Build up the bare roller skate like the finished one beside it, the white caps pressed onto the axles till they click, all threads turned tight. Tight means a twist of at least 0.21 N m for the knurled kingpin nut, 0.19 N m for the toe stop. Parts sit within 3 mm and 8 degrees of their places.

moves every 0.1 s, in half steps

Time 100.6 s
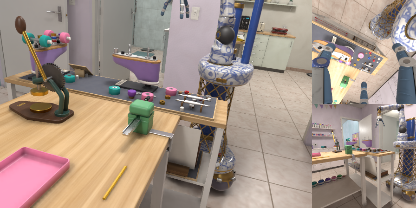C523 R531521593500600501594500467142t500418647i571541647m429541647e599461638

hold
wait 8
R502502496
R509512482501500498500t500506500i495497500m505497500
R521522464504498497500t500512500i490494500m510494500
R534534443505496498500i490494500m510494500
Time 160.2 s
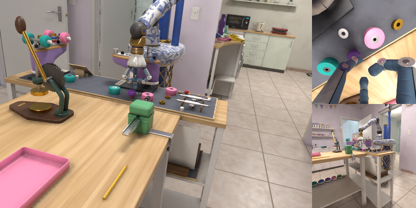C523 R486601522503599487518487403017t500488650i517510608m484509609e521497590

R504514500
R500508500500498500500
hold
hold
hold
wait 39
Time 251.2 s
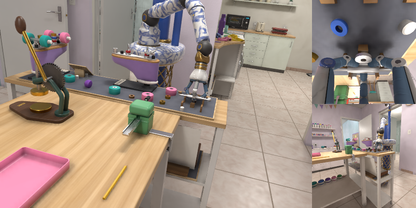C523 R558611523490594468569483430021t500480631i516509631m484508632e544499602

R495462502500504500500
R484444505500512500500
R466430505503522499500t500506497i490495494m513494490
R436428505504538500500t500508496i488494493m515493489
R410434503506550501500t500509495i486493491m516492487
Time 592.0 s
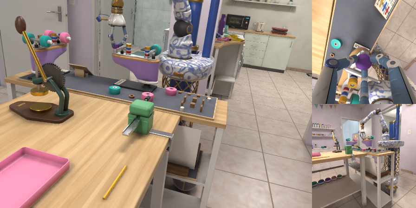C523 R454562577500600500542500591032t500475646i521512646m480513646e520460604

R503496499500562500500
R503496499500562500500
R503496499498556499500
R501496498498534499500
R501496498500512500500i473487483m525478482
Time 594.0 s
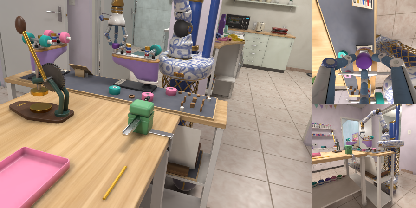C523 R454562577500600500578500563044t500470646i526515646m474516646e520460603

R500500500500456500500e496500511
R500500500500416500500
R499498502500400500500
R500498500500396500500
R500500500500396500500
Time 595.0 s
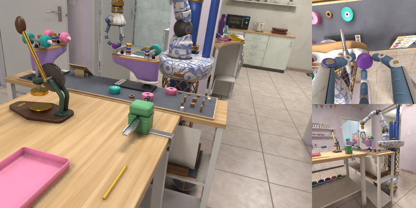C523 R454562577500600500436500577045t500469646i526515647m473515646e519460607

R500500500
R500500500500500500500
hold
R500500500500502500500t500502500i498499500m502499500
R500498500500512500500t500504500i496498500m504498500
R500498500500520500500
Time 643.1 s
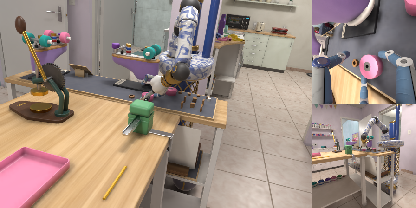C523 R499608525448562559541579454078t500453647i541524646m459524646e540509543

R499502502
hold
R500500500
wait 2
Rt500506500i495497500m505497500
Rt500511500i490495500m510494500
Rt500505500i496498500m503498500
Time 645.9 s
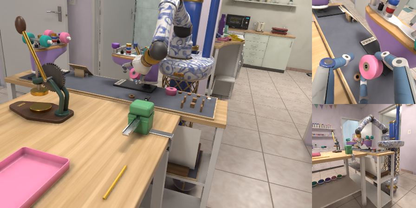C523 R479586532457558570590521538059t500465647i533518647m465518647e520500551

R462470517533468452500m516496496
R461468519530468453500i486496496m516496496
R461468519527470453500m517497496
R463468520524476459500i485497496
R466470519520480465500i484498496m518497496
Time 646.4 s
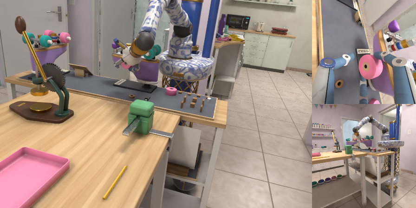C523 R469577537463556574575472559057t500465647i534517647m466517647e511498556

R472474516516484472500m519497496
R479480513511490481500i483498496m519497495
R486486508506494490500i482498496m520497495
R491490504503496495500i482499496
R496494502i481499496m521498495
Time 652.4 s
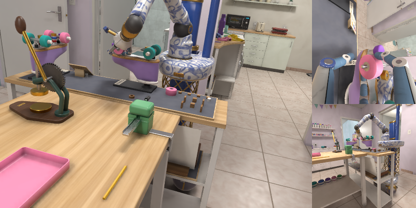C523 R457566557463558573566460564057t500465647i533518647m467518647e507482572

Rt500490500i466499486m533500486
Ri467500487m532501487
Ri469500487m532501488
R502498501i470501488m531501489
Ri471501488
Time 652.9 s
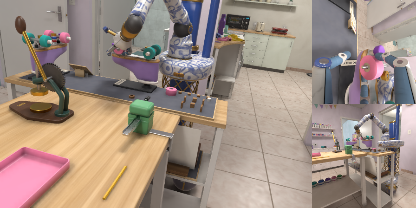C523 R457566557463558573565461564065t500455647i532520646m466521646e507482572

Ri472501490m530501490
Ri473501490m529501490
Ri474501491m528502491
Ri476502492m527502491
Rm526502492
Ri478502493m525502492
Ri479502494m524503493
Ri480502494
Ri481503495m523503494
Ri482503495m522503494
Ri483503496m521503495
Ri484503496m520504495
Ri485503497m519504496
Ri486504497m518504496
Ri487504498m517504497
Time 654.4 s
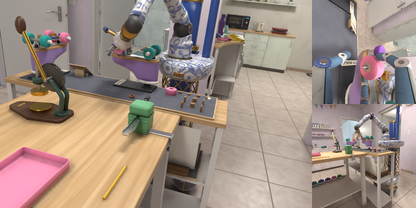C523 R457567557463558573565461565067t500455647i533522646m466522646e507482572

Ri488504498m516504497
Ri489504498m515504497
Ri490503498m514504498
Ri491503499m513504498
Ri492503499m512504498
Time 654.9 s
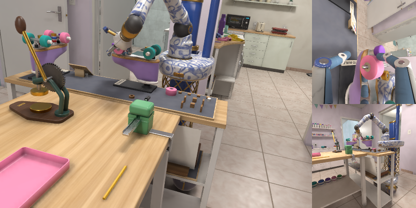C523 R457566557463558573565461565068t500455647i534524646m466522646e507482572

Ri493502499m511504498
Ri494502499m510504499
Ri495502499m509504499
Ri496502499m508505499
Ri497502499m507504499
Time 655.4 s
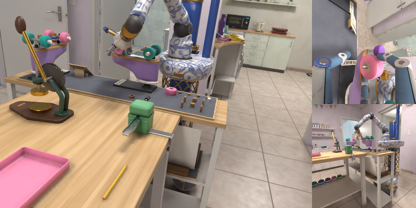C523 R457566557463558573566461564069t500455647i534524646m466523646e507482572

Ri498501500
Ri498501500m505504499
Ri499501500m504503499
Ri499500500
Ri501500500m503502500
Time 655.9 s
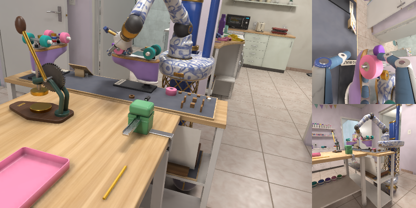C523 R457566557463558573566461564070t500455647i535525646m465525646e507482572

Rm503502500
Ri502499500m502501500
R503494495i503498500m502501500
R510486483i503498500m501500500
R514476471
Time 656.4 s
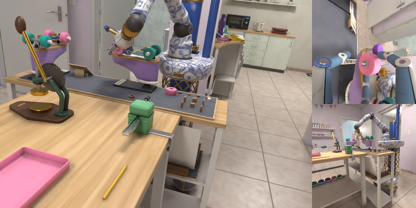C523 R459564555463558573566460564072t500455647i538522646m466527646e507482571

R518472464i502500500m498497500
R515476470m496496500
R508488486m496497500
R502498497
Rm498500500
hold
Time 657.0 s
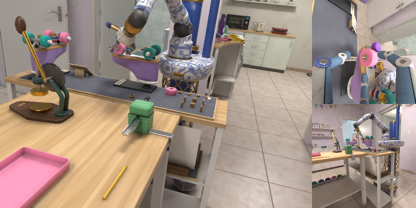C523 R461560550463558573566460564073t500455647i539523646m462523646e509483570

R510500492499502502500t500506499i495497500m505497500
R527500478497504505500t500512499i490495500m510494500
R546498462495504509500t500512500i490494500m510494500
R565498448493506512500t500511500i490494500m510494500
R583500442490510517500t500511500i490494500m510494500
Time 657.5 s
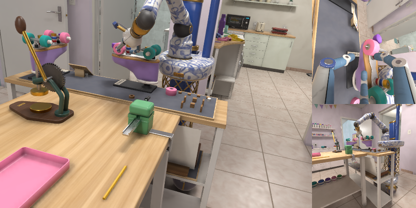C523 R471560542462558572570467563051t500468646i529517646m471517646e513484565

R596502443487512522500t500502500i496497500m504497500
R607506452483512525500t500512496i485491494m515491494
R615512465482514527500t500501500i499499500m501499500
R618520481479516527500t500502500i498499500m502499500
R616530496477518528500t500515494i482490491m518489491
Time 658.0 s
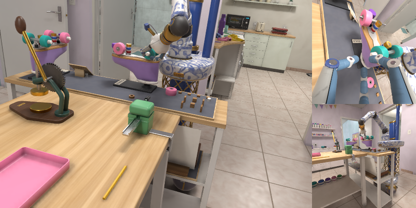C523 R501563530456559567582497557031t500476645i520511645m480511645e528485558

R614538507475520531500t500499501i501501501m499500501
R613544513474520533500t500509497i488494495m511493495
R613546517472520532500t500492504i510506505m490506505
R610548518470522531500
R609548515467524532500
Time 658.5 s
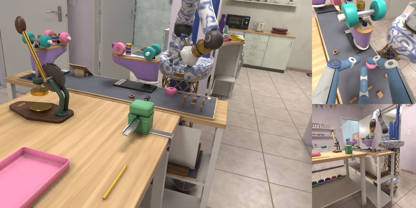C523 R532575533448561560585536537022t500479645i516510645m484509645e546486556

R612546510465524533500i504502502
R613546506465524533500
R614544499466524531500
R615542493464524530500
R614540488465522528500
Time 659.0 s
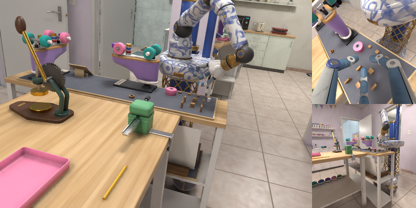C523 R564588534441562551573569501030t500477646i520512647m480511646e569495554

R608536486468520527500
R600536487471520522500
R579536491473516519500
R554540499478514515500
R527536505484510511500
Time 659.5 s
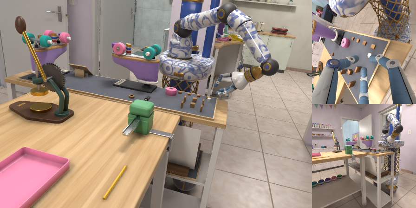C523 R588599531435562545554579470030t500477646i520512647m480511646e587512554

R503526506491504507500
R493516508
R491508507498502499500
hold
hold
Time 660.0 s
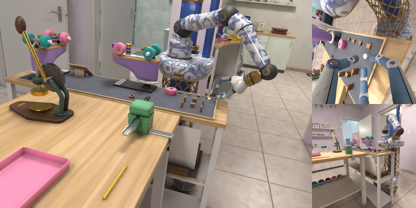C523 R588603533435562544551579465030t500477646i520512647m480511646e589514554

hold
hold
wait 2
R484514507
R470528512
R466530515500498500500
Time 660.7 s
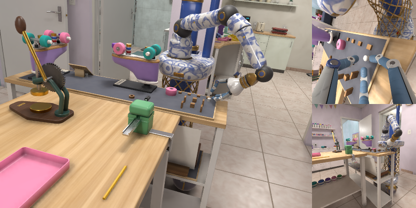C523 R584607535435562544551579466030t500477646i520512647m480511646e588513554

R470528515
R479520513
R486512508
R491506504
R494504503
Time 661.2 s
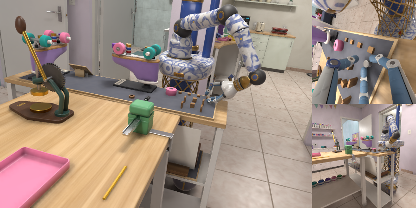C523 R579611537434562543551579466030t500477646i520512647m480511646e586513553

hold
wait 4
Ri495497501m505497501
hold
hold
Ri494497499m505497499
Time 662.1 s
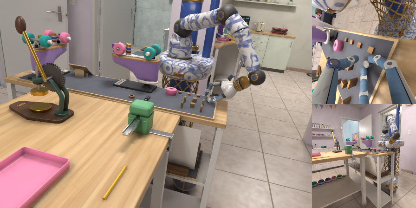C523 R579611537434562543551579466024t500477646i517510648m484509647e586513553

Ri494497499m505497499
Ri493496498m507497499
Ri492496497
Ri490497496m508499498
Ri488498495m511499497
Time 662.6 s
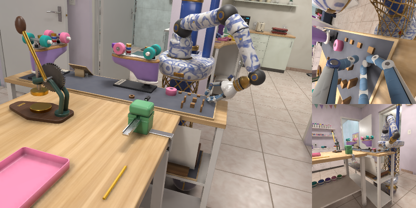C523 R579611537434562543551579466020t500477646i514506648m485507648e586513553

Ri487499495m513499495
Ri486501495m513500495
hold
R500498500
R497484501501500498500
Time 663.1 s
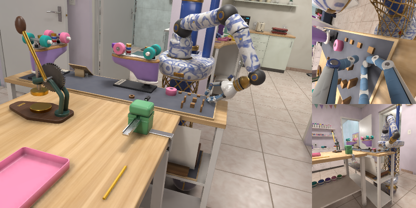C523 R579611537434562543551579466021t500477646i514507648m486509648e586513553

R492468502504498498500
R470456503510496494500
R444454504516492489500
R415460503522488483500
R394468503528484479500
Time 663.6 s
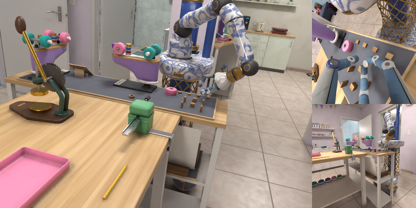C523 R567601538437562547560577479021t500477646i514507648m486509649e576501553

R382478500533482475500
R378484498534480474500
R376486497535478472500
R376486497536478470500
R379488494535478467500
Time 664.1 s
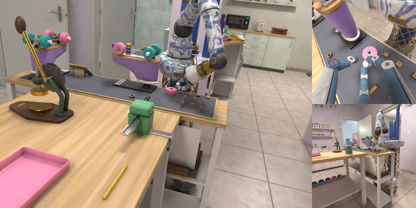C523 R534596538444561556580559515021t500477646i514507648m486509649e552494551

R379488494536476466500
R377486493537476464500
R378484491536476463500
R378480491534478462500
R380474495531478463500
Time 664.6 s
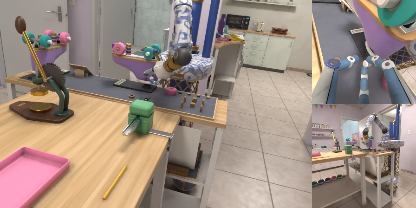C523 R500592536453559566587517547021t500477646i514507648m486509649e529496551

R383468501531478463500
R387460508528480463500
R390450514525482466500
R395444522521482468500
R406444526518486473500
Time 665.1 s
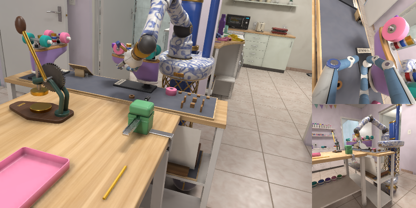C523 R468580539461556573576474560021t500477646i514507648m486509649e511497557

R420448530515488479500
R437454533510492483500
R454462531507494488500
R470472524
R484484516502498497500
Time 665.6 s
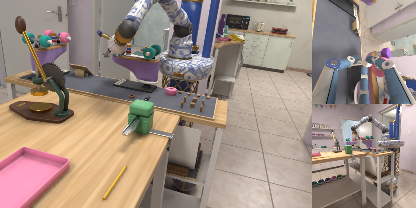C523 R452568548464555576567458562021t500477646i514507648m486509649e505493564

R492490509501498498500
R495494504
R499498502
hold
hold
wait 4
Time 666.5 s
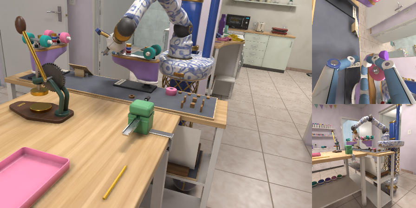C523 R451567549464555576566457562021t500477646i514507648m486509649e504491565

R510494494495506501500
R520488489491512504500
R520488493492512502500
R514492499495508501500
R507496504497504501500
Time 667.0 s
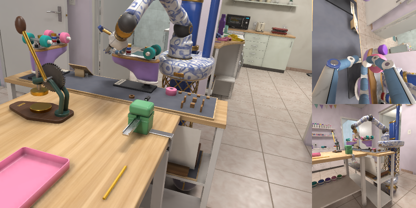C523 R455565548469558575571462559021t500477646i514507648m486509649e505490565

R504500505
hold
hold
hold
R501498503
R500498504
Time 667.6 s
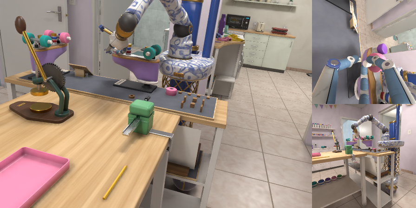C523 R456565549469559575571462559021t500477646i514507648m486509649e506489566

R501500505
R501500505
R502500504
R502500504
R501498505
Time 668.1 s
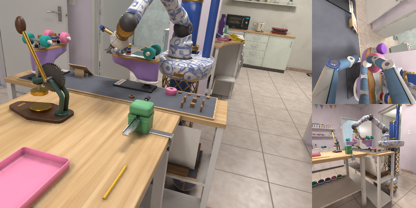C523 R456565550469559575571462559021t500477646i514507648m486509649e506488567

R501498505
R501500505
R501500505
R501500505
R503500506
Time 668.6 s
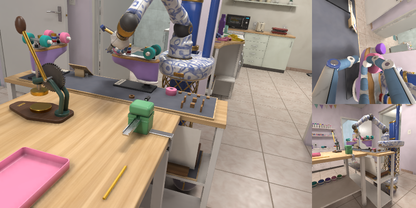C523 R457565551469559575571463559021t500477646i514507648m486509649e506487568

R503500506
R501498505
R500498504
R500500504
R501500505
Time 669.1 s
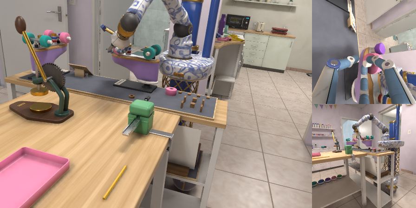C523 R457565553469559575571462559021t500477646i514507648m486509648e506486568

hold
R500500500m503498498
R500500500
hold
Ri489500496m506498497
Ri491500496m506498497
Ri493500497
hold
R501500498
R499500497
R499500497
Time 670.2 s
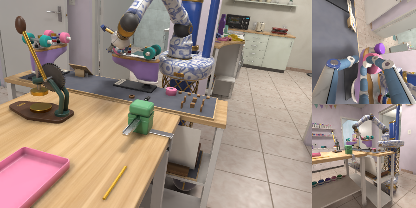C523 R457565553469559575571462559021t500477646i513508648m484509648e506486568

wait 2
R501500498499500502500i495500498m504498498
Ri498500500m501499500
Rt500499500i501500500m499500500
Rt500498500i501501500m499501500
Rt500497500i501501499m498501499
Ri501501499m498501500
